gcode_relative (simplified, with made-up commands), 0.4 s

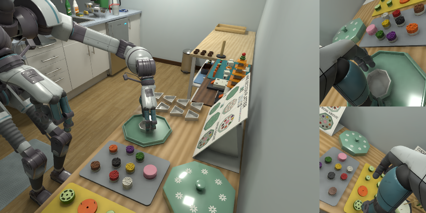R 637 -274 284, 0 0 -100, 100 0 0, 41, tips 22 16 153, 22 100 155, 8 54 91. L 737 118 57, 0 0 -100, -66 75 0, 84, tips 21 -6 153, 34 -110 155, 9 -111 154. Base. Camera 1072 -576 647, -31 78 -55, 92 39 5

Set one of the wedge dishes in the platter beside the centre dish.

T1 G91 G1 X0.0 Y0.0 Z0.0 A0.0 B0.0 C0.0 S35.7
T1 M100 (thumb) 0.2 1.3 0.0
T1 M100 (index) 0.0 -3.4 0.0
T1 M100 (middle) 0.0 0.0 1.5
T2 G91 G1 X-23.6 Y85.2 Z15.4 A-2.4 B-0.9 C-5.1 S52.8
T2 M100 (thumb) 0.2 -12.8 0.0
T2 M100 (index) 0.0 13.8 0.0
T2 M100 (middle) 0.0 14.0 0.0
